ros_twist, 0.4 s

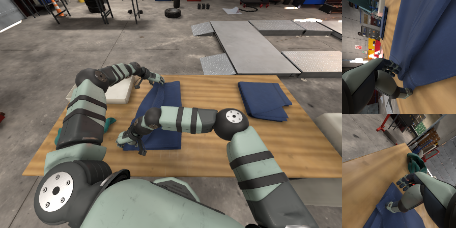R 240 283 824, -2 3 -100, -33 94 3, 53, tips 13 7 104, 18 71 105, 3 72 105, -11 72 102. L 680 331 827, 41 11 -90, -32 95 -4, 53, tips 12 -7 104, 18 -72 105, 3 -72 105, -11 -72 102. Base. Head 20 55. Camera 123 28 1373, 54 19 -82, 34 -94 0

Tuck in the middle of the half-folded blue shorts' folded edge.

right_twist: {linear: {x: 0.001, y: -0.002, z: -0.001}, angular: {x: 0.00, y: 0.00, z: 0.00}}
right_gripper: {position: 0.052}
right_thumb: {thumb_x: 0.000, thumb_y: 0.000, thumb_z: 0.000}
right_index: {index_x: 0.000, index_y: 0.000, index_z: 0.000}
right_middle: {middle_x: 0.000, middle_y: 0.000, middle_z: 0.000}
right_ring: {ring_x: 0.000, ring_y: 0.000, ring_z: 0.000}
left_twist: {linear: {x: -0.001, y: -0.001, z: -0.001}, angular: {x: 0.00, y: 0.00, z: 0.00}}
left_gripper: {position: 0.053}
left_thumb: {thumb_x: 0.000, thumb_y: 0.000, thumb_z: 0.000}
left_index: {index_x: 0.000, index_y: 0.000, index_z: 0.000}
left_middle: {middle_x: 0.000, middle_y: 0.000, middle_z: 0.000}
left_ring: {ring_x: 0.000, ring_y: 0.000, ring_z: 0.000}
cmd_vel: {linear: {x: -0.002, y: 0.006}, angular: {z: 0.000}}
head: {pan: 0.00, tilt: 0.00}
